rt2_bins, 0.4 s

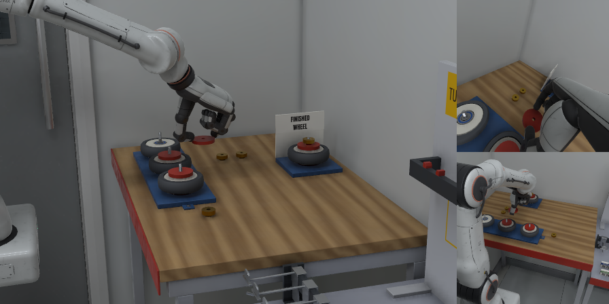R 593 87 88, -6 25 -97, 98 22 0, 27, tips 23 34 155, 24 99 157, 9 64 89, -14 60 80, -31 59 73. Base. Camera 220 -1579 590, 24 92 -30, 97 -26 -2

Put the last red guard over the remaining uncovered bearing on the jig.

0 92 189 129 129 128 163 233 128 128 128 128 128 128 128 128 128 128 128 128 128 128 128 128 128 128
